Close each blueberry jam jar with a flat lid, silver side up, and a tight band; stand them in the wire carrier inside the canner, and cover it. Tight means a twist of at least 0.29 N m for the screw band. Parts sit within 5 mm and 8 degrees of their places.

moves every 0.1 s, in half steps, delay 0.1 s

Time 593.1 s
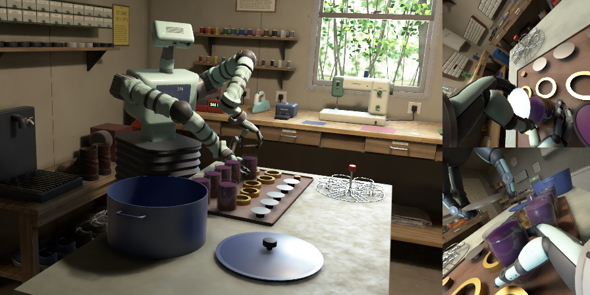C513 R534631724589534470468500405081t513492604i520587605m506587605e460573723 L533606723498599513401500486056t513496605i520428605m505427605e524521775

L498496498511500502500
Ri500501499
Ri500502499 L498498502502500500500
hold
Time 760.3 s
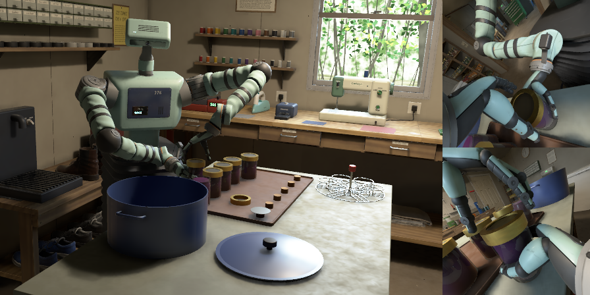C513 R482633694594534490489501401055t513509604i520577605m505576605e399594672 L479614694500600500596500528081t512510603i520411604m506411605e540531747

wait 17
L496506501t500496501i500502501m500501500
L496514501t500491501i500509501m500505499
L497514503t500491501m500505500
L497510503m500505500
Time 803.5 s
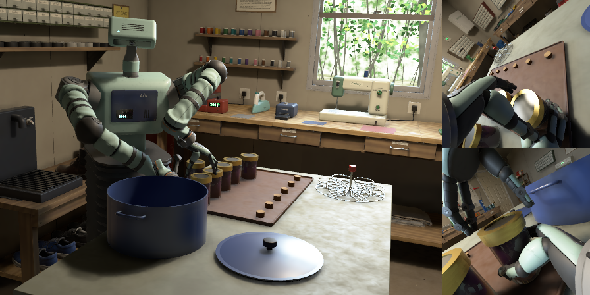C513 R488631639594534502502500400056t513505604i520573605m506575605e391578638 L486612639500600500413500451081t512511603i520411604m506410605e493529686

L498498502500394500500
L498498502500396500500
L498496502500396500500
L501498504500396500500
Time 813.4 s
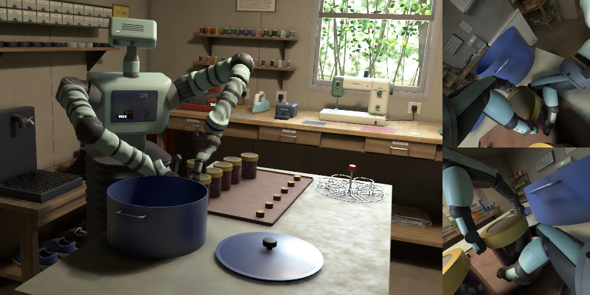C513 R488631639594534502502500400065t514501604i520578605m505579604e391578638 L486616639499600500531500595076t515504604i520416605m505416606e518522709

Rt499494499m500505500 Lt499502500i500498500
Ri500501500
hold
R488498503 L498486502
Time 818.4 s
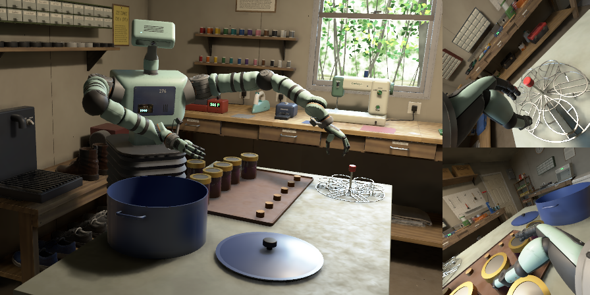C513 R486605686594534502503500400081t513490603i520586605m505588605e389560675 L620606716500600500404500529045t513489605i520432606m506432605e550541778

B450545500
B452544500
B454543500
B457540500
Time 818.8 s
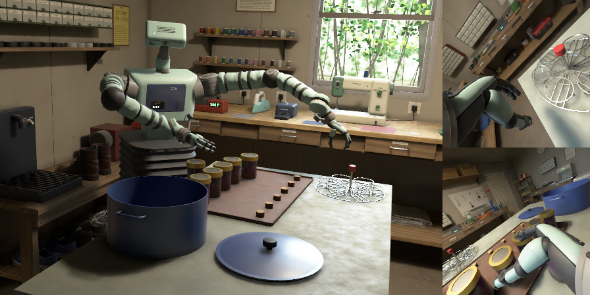C513 R495605715594534502503500400081t513490603i520586605m505588605e398560704 L629606744500600500404500529045t513489605i520432606m506432605e559541806

B461535501
B466531501
B471527500
B477522500
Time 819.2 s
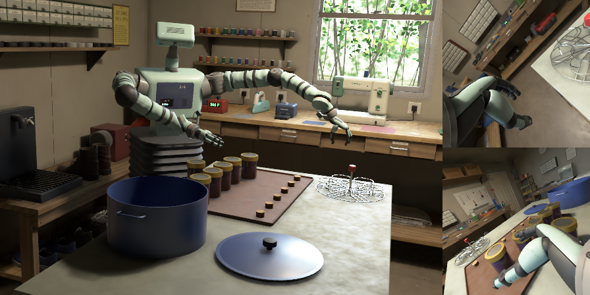C513 R502605738594534503503500400081t513490603i520586605m505588605e405559727 L636606768500600500404500528045t513489605i520432606m506432605e567541829

B483516500
B489510500
B495505499
B499506493
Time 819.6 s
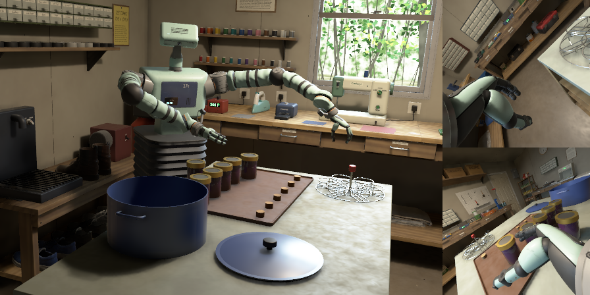C513 R506605749594534503503500400081t513490603i520586605m505588605e408559737 L640606778500600500404500528045t513489605i520432606m506432605e570541839

B501514481
B502525467
B502535455
B502544444
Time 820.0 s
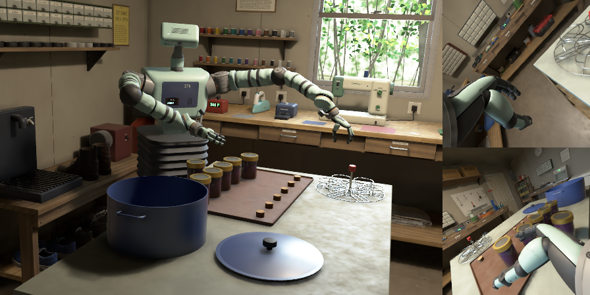C513 R504605746594534497497500400081t513490603i520586605m505588605e408560742 L639605768501600501406500534045t513489605i520432606m506432605e575541834

B503550436
B504554431
B504555429
B503553431
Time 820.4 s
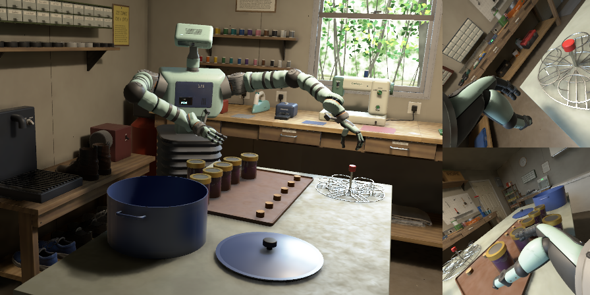C513 R505605744592534479478500402081t513490603i520586605m505588605e408560757 L642606740500600500414500551045t513489605i520432606m506432605e589541816

B503549436
B503544444
B502536454
B501526467
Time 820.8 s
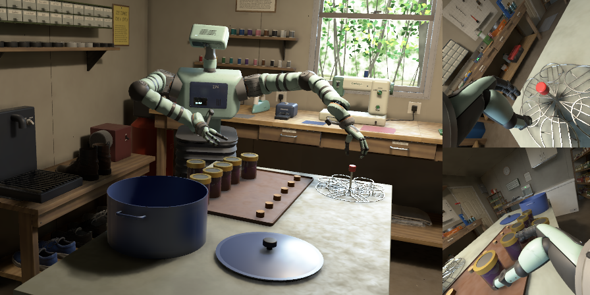C513 R503605740586534462459500409081t513490603i520586605m505588605e410559772 L636606709500600500426500567045t513489605i520432606m506432605e600541794

B500515481
hold
hold
hold
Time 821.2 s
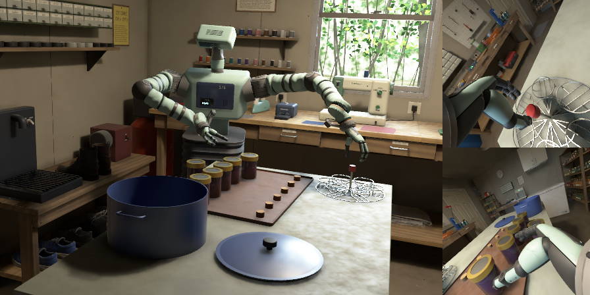C513 R502605739583534456453500412081t513490603i520586605m505588605e411559777 L633606698500600500431500572045t513489605i520432606m506432605e603541786

hold
hold
hold
hold
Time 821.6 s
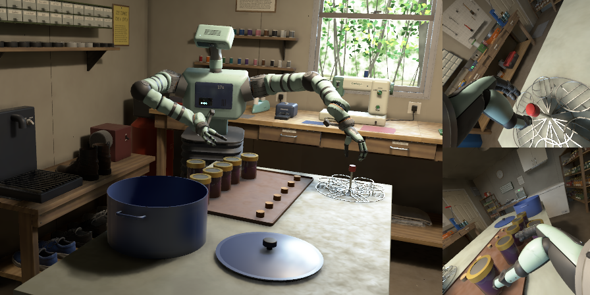C513 R502605739583534456453500412081t513490603i520586605m505588605e412560777 L633606699500600500431500572045t513489605i520432606m506432605e603541786

hold
L495502503
L497512503500502500500
L498514502
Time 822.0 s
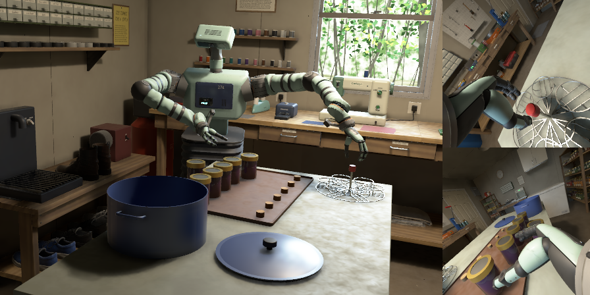C513 R502605739583534456453500412081t513490603i520586605m505588605e412559777 L633607699500600500431500572045t513489605i520432606m506432605e603541786

L498508502
hold
L497496503
hold
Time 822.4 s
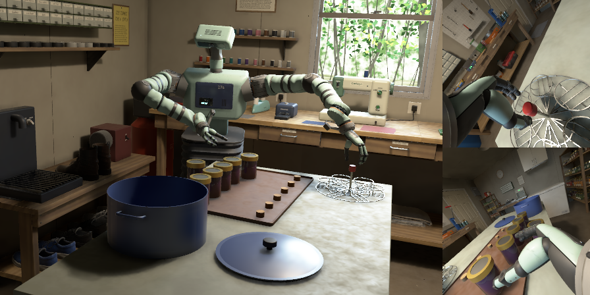C513 R502605739583534456453500412081t513490603i520586605m505588605e412560777 L633609698500600500431500573045t513489605i520432606m506432605e603543786

hold
hold
L497518503
L495538503
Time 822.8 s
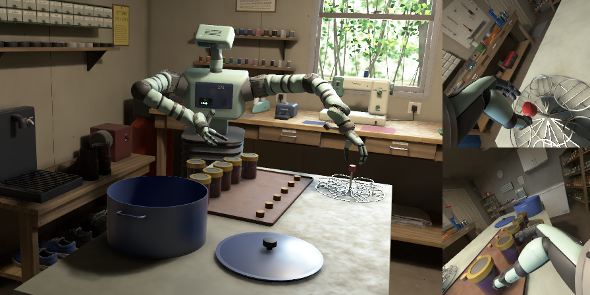C513 R502605739583534456453500412081t513490603i520586605m505588605e412560777 L633610698500600500431500573045t513489605i520432606m506432605e602543786

L497538503
L498530502t500497500i500503500m500503500
L497514503t500495500i500505500m500505500
Lt500495500i500505500m500505500
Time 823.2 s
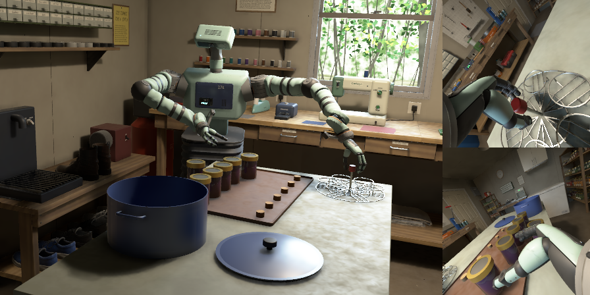C513 R502605739583534456453500412081t513490603i520586605m505588605e412560777 L633619698500600501431499573042t513488605i520433606m506433605e601548784

Lt500495500i500506500m500505500
Lt500496500i500506500m500505500
Lt500496500i500506500m500505500
Lt500496500i500506500m500505500
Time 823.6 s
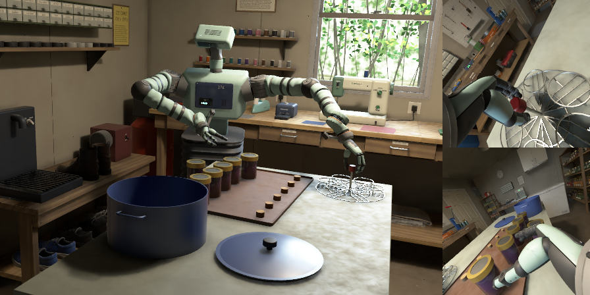C513 R502605739583534456453500412081t513490603i520586605m505588605e412560777 L633619698500600500431500573030t513483605i520441606m506440605e601548784

Lt500496500i500506500m500505500
Lt500495500i500506500m500505500
Lt500495500m500505500
Lt500496499i500503499m500502499
L497496505t501489497i499507498m499505498
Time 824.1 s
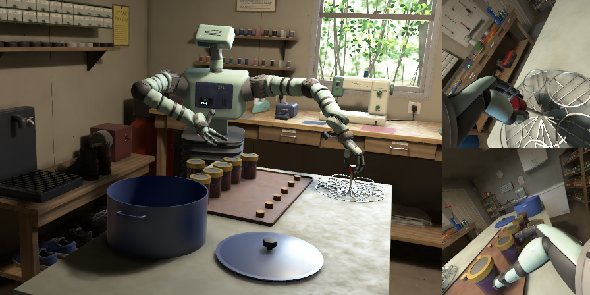C513 R502605739583534456453500412081t513490603i520586605m505588605e412560777 L633619698500600500431500573021t513479605i520446606m506445606e601548784

Lt501482494i498510496m499508496
Lt502481494i498511496m499509496
R495496503 L497492505t502480494i498512496m500510496
R476494501500506500500 L499472504
R449490501500512500500 L497446505
R418486502500518500500 L489426506
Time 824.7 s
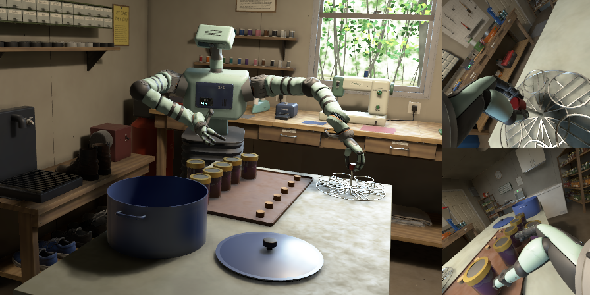C513 R498605738582534453450500413081t513490603i520586605m505588605e410559778 L633616698500600501431500573019t513478604i520448605m505446605e602547785

R394484501500524500500 L482414512
R382484501500526498500 L467418519500498500500
R377484500500528498500 L453430527500496500500
R377482498498528500500 L438448534500496500500
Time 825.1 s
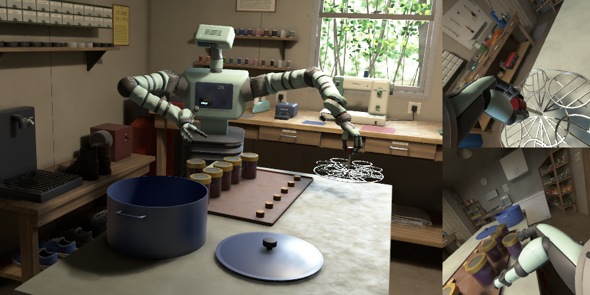C513 R474602738572534440436500423081t513490603i520586605m505588605e395557785 L628599701500600500431500572019t513478605i520448606m506446605e604536789

R374482497498530502500 L431464540500496500500
R374484497500530500500 L427474541500494500500e509476525
R374482497500530500500 L423480541
R374482497500530500500 L421482542502496502500
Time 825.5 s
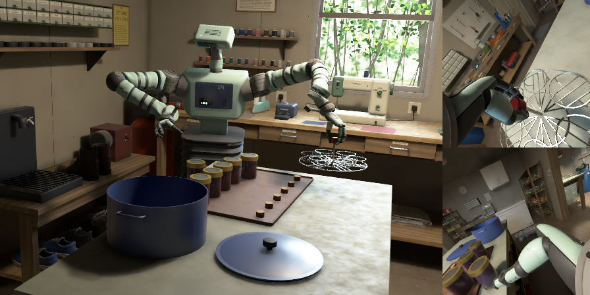C513 R446598736557534426421500439081t513490603i520586605m505588605e380552797 L613593709501600499428501569019t513478605i520448605m506446605e607528796

R374482497500530500500 L423484541502494502500
R374482497498530500500 L423484541502494502500
R376482496500530500500 L423484541502496502500
R376482496500528500500e477472554 L423484541500496500500e491490496
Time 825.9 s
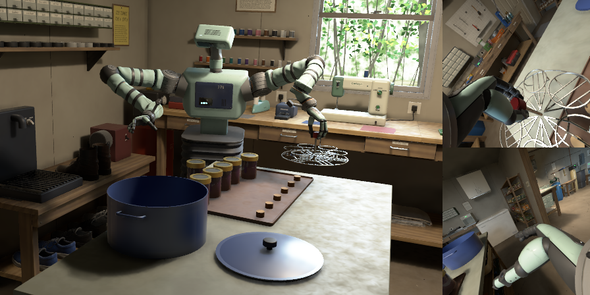C513 R418595734539534415409500458081t513490603i520586605m505588605e369546812 L596590717500600500425500567019t513478605i520448605m506446605e607523799

R377482498500528500500 L423484541500494500500e479478490
R381482498500530500500 L423484541502494502500
R387484498500528500500 L423484541502494502500
R407486498500522500500 L423484541
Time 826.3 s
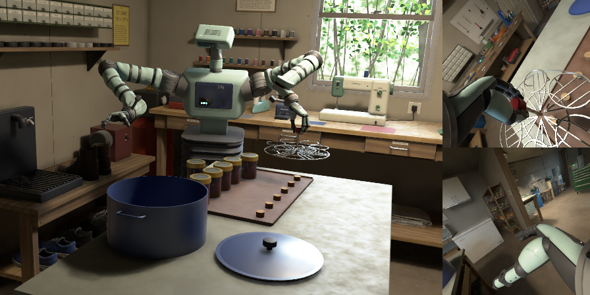C513 R390592733520534408402500478081t513490603i520586605m505588605e364541824 L579587726500600499423501564019t513478605i520448605m506446605e604519799

R432488499500516500500 L425484541502496500500
R466492501500510502500 L425484541502494500500
L423484541500494502500
R500496502 L423486541500494502500
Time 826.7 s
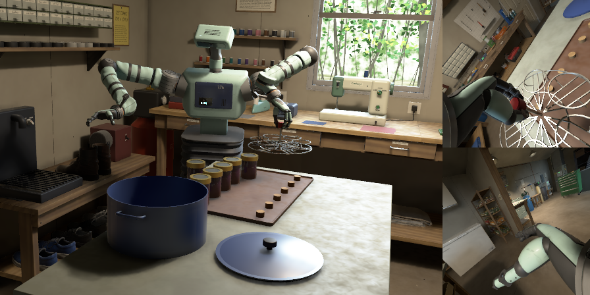C513 R378590732511535407401500488081t513490603i520586605m505588605e363540829 L562584734501600499420501561019t513478605i520448605m506446605e598514795

L425484541
L425484541502496500500
L425484543502494500500
L425484543502494502500
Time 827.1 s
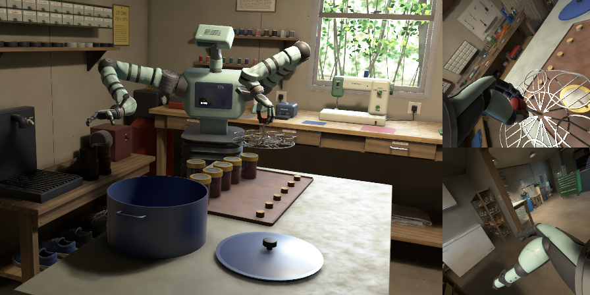C513 R378590732511535407401500489081t513490603i520586605m505588605e363540829 L545582743501600499418501558019t513478605i520448605m506446605e588509791

L425484541500496502500
L425486541500496500500
L425486541502494500500
L425484541502494502500
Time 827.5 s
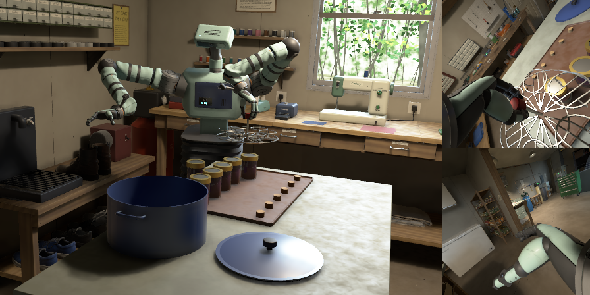C513 R377590732511535407401500489081t513490603i520586605m505588605e363540829 L529579752501600499416501554019t513478605i520448605m506446605e575506786

L425484543500496502500
L425484543500496502500
L427484543502494502500
L427486541502494502500
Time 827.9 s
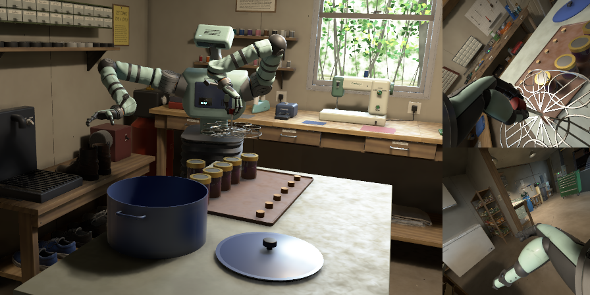C513 R377590732511535407401500489081t513490603i520586605m505588605e363540829 L512576760501600499414501551019t513478605i520448605m506446605e560503784

L427486541500496502500
L435486539500496502500
L448486532500496502500
L471490519
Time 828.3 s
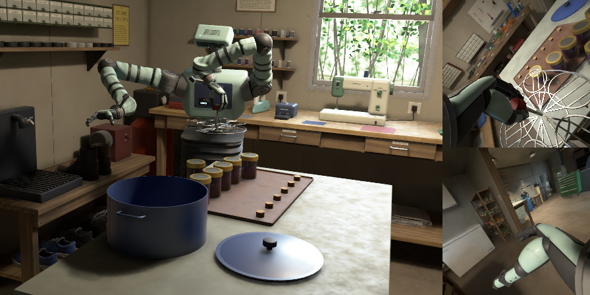C513 R377590732511535407401500489081t513490603i520586605m505588605e363540829 L496574768501600500412501548019t513478605i520448605m506446605e544502784

hold
hold
hold
hold
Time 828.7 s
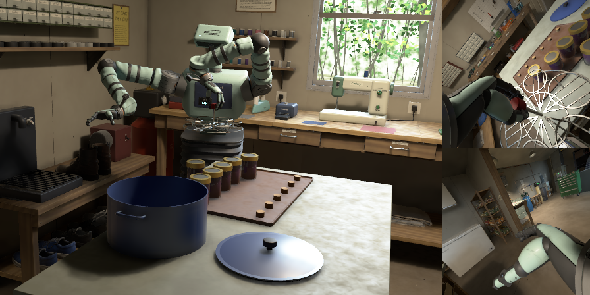C513 R378590732511535407401500489081t513490603i520586605m505588605e363540828 L494574769500600500412500547019t513478605i520448605m506446605e541502785

hold
L503496503
R505496503 L505498503
hold
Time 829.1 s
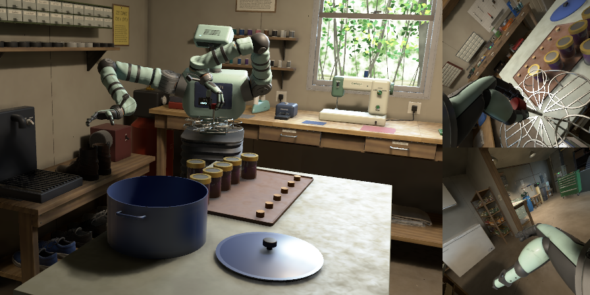C513 R377590732511535407401500489081t513490603i520586605m505588605e363540829 L494574770500600500412500547019t513478605i520448605m506446605e541502785

hold
hold
hold
B500497500
B499485500
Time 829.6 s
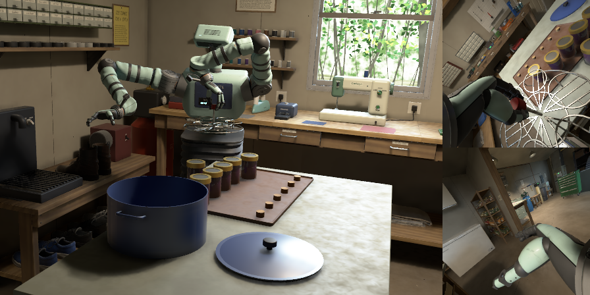C513 R378590732511535407401500489081t513490603i520586605m505588605e363540828 L494574769500600500412500547019t513478605i520448605m506446605e541502784

B499470500
B498459499
B498454499
B498456499
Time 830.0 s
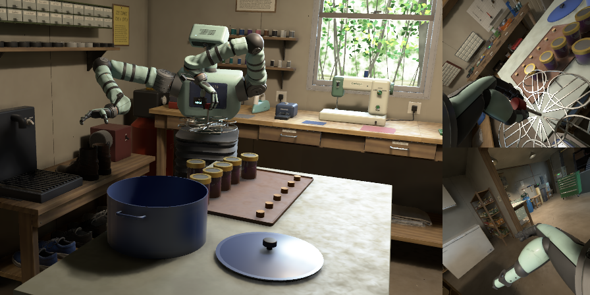C513 R367590733510535407401499489081t513490603i520586605m505588605e352540830 L484574771499600500412499547019t513478605i520448605m506446605e529502786

B499466499
L518496500 B499482500
R522486499 B500494501
R521486502498500502500 B503497502
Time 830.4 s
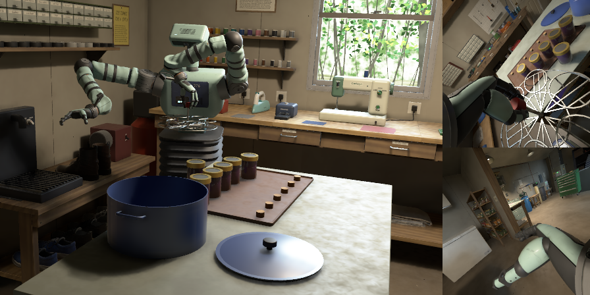C513 R349591736511535407401501489081t513490603i520586605m505588605e337540832 L465574773501600500412501548019t513478605i520448605m506446605e516502787

B505495505
B507491507
R484506501 B510487509
B512484512
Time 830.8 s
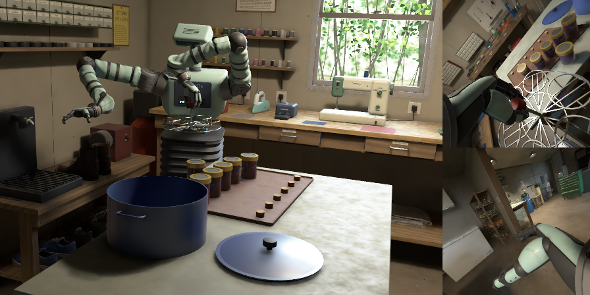C513 R352589732511534407401499487081t513490603i520586605m505588605e335540828 L468574771499600500411500546019t513478605i520448605m506446605e513502786

B514482514
B517479516
B519476518
B521473520
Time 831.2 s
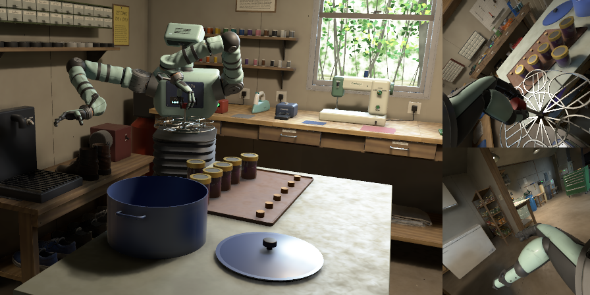C513 R347590722516534407401500483081t513490603i520586605m505588605e328540817 L462574765500600500409500543019t513478605i520448605m506446605e508502782

B523470523
B526468525
B528465526
B530462528
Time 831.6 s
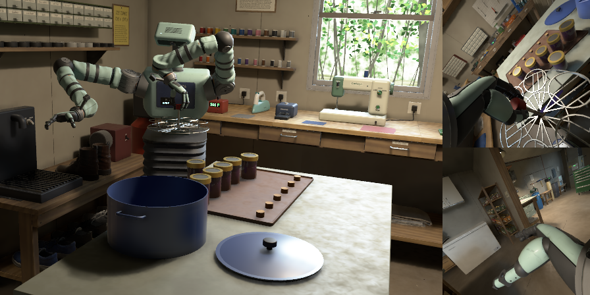C513 R344590704522534409403500477081t513490603i520586605m505588605e318540798 L455574756500600500407500536019t513478605i520448605m506446605e500502776

B531461530
B533459531
B535456533
B537455535
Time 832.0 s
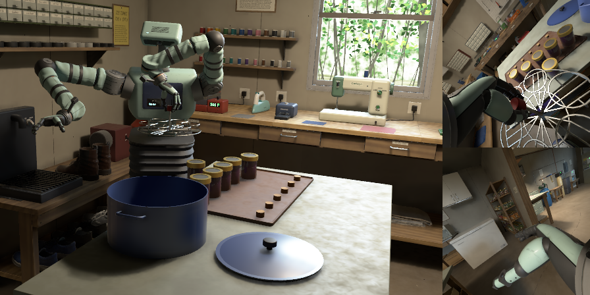C513 R341590680530534411405500468081t513490603i520586605m505588605e306540771 L447574742500600500404500527019t513478605i520448605m506446605e490502766

B538453536
B539451537
B541450538
B543448540
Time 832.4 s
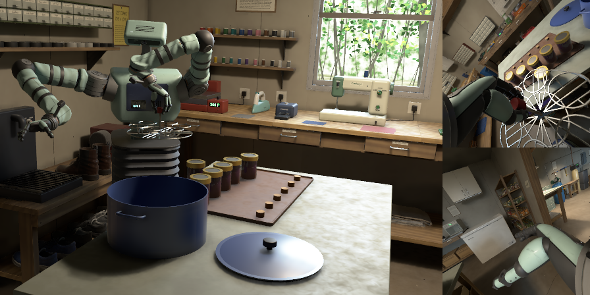C513 R341590651540534415410500457081t513490603i520586605m505588605e296540738 L439574724500600500401500516019t513478605i520448605m506446605e479502754

B543447541
B544446541
B545445542
B545445542
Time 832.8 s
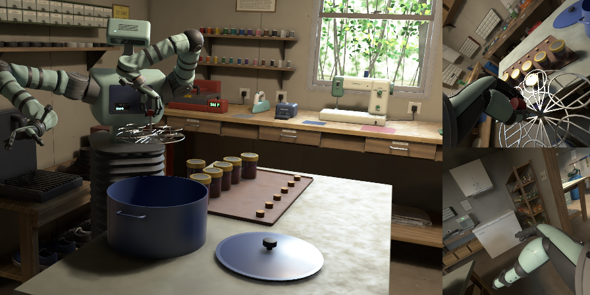C513 R344590619551534421416500446081t513490603i520586605m505588605e289540699 L432574704500600500400500504019t513478605i520448605m506446605e468502738

B546444543
B547443543
B547443543
B546443544
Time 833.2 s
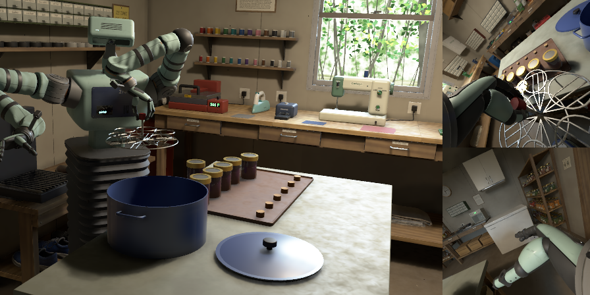C513 R352590585561534428424500435081t513490603i520586605m505588605e287540657 L428574681500600500400500490019t513478605i520448605m506446605e459502719

B547443544
B547443543
B546444543
B546445543
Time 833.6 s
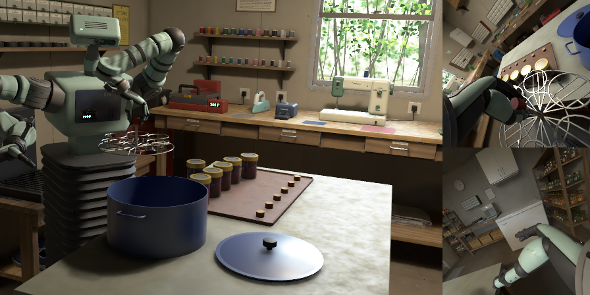C513 R365590552570534437433500426081t513490603i520586605m505588605e290540614 L427574657500600500403500477019t513478605i520448605m506446605e453502700

B545445542
B544446542
B544446541
B543447540
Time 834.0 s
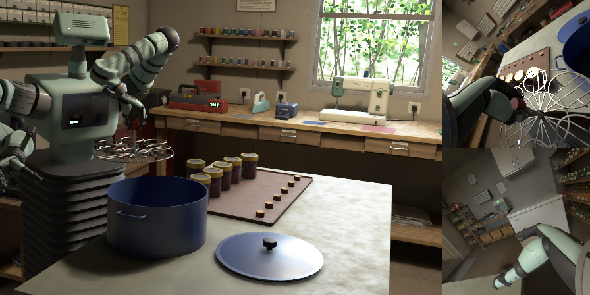C513 R382590522578534447444500417081t513490603i520586605m505588605e299540574 L429574635500600500407500464019t513478605i520448605m506446605e449502680

B541449539
B540451538
B539452537
B538454535
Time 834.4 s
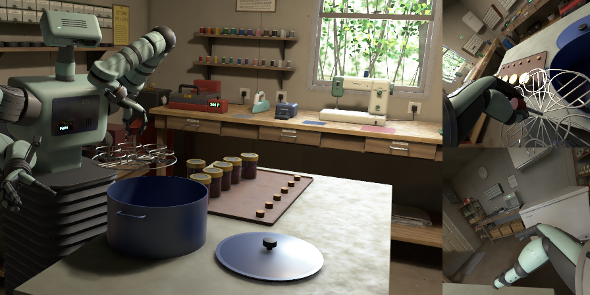C513 R400590496584534457454500411081t513490603i520586605m505588605e312540538 L434574614500600500412500453019t513478605i520448605m506446605e448502662

B536455534
B534457532
B532460530
B531462529
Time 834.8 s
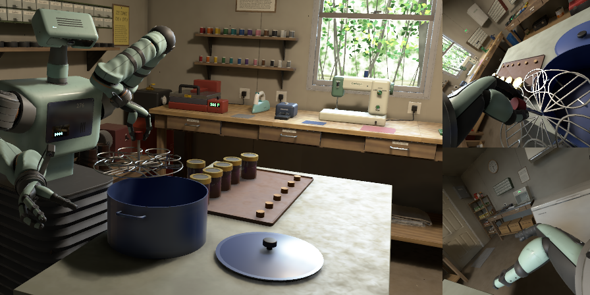C513 R419590476588534466464500407081t513490603i520586605m505588605e327540508 L440574596500600500417500444019t513478605i520448605m506446605e449502646

B529464528
B527466526
B525469523
B522472521
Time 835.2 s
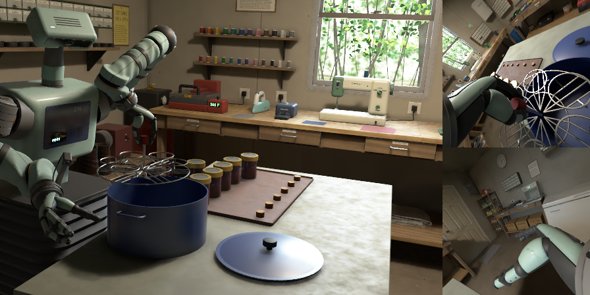C513 R436590461590534474472500404081t513490603i520586605m505588605e342540485 L446574583500600500423500437019t513478605i520448605m506446605e451502633

B520474519
B518477517
B515480515
B513483513
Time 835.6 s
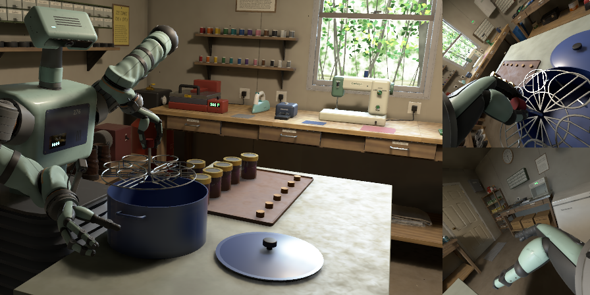C513 R449590452592534479478500402081t513490603i520586605m505588605e353540470 L451574574500600500426500432019t513478605i520448605m506446605e453502624

B511486511
B509489508
B506492506
B504495504
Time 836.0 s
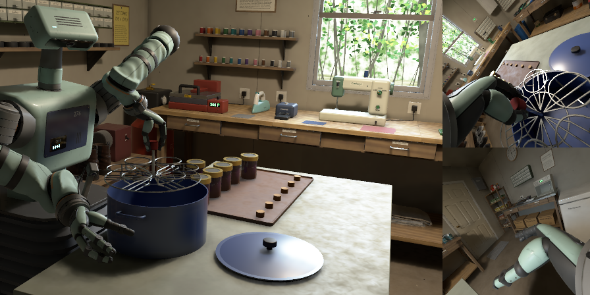C513 R456590447592534483482500402081t513490603i520586605m505588605e360540461 L455574569500600500429500430019t513478605i520448605m506446605e454502619

hold
hold
hold
L506506509500498500500
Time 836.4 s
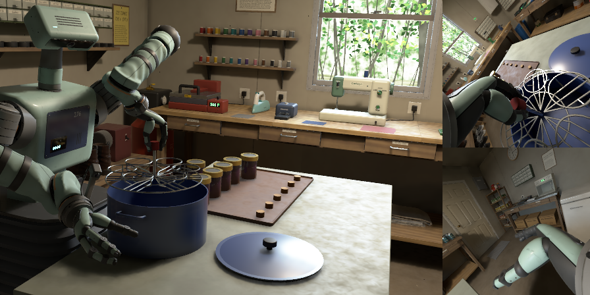C513 R457590446593534483482500402081t513490603i520586605m505588605e361540460 L455574568500600500429500429019t513478605i520448605m506446605e454502618

L513516512500494500500
L511514512500494500500
L506508509
L501502506
